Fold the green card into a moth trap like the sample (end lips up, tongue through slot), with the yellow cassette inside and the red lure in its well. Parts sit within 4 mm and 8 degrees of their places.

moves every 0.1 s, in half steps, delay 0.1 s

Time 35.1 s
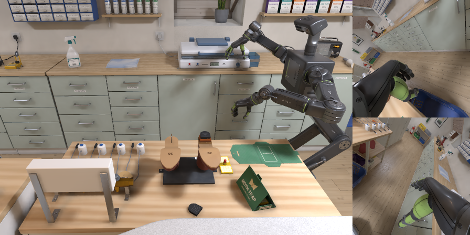C530 R597618664501600500400501501096t515488623i521606624m504606625r487607622l472604602e643594734 L590671563492599508573511432032t515477624i521429625m504429625r487429622l473427609e667631495

L539498592501536502500
L539498592501536502500
L541498594503534501500
L539498588503532501500
L533498577501530502500
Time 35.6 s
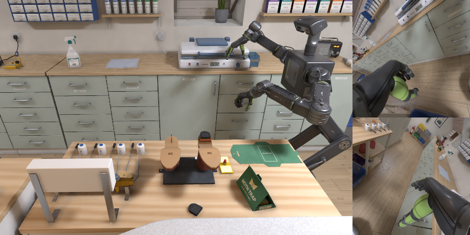C530 R597618665501600500400501501096t515488623i521606624m504606625r487607622l472604602e643594734 L600671587494599511549513414032t515477624i521429625m504429625r487429622l473427609e657635499

L526498559501524502500
L516498530
hold
hold
hold
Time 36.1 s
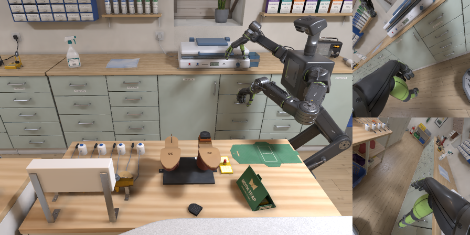C530 R597618665501600500400501501096t515488623i521606624m504606625r487607622l472604602e643594734 L605671599495599513534514407032t515477624i521429625m504429625r487429622l473427609e649638505

hold
hold
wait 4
B500501500
B498506500
B495514501
